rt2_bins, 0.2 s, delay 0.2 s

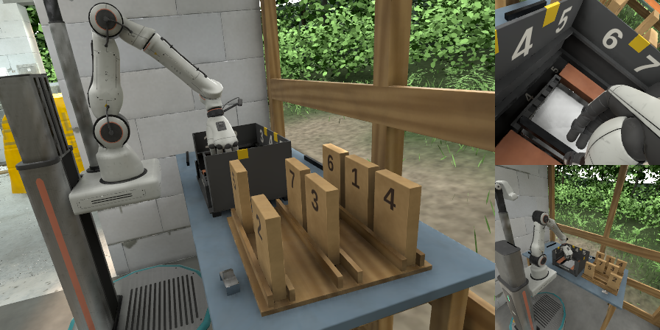R 465 -25 94, 1 25 -97, 4 -97 -25, 14, tips 21 49 177, 33 85 177, 9 84 178, -14 61 79, -31 59 72. Base. Camera 272 -1166 475, 21 92 -32, 96 -26 -11

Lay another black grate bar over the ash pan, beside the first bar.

0 116 145 164 128 128 128 207 128 127 128 128 129 128 128 129 128 128 126 131 129 127 132 128 128 128
